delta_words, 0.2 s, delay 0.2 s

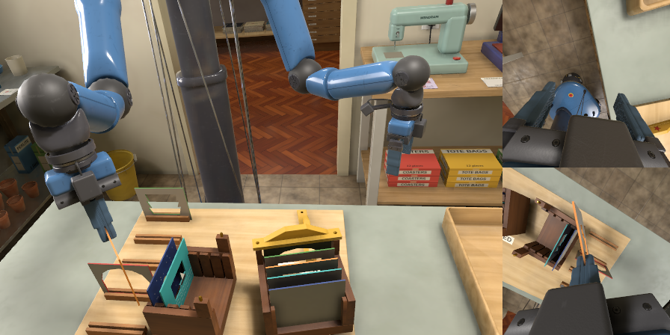R -284 410 450, 11 98 -18, -85 0 -53, 1. L 313 554 785, 0 100 0, -56 0 -83, 94. Base. Camera 675, -6 57 82, 99 11 0

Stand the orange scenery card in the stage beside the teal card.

R right 50 up 14 away 19 cw 17 close 1 L right 0 B500500500
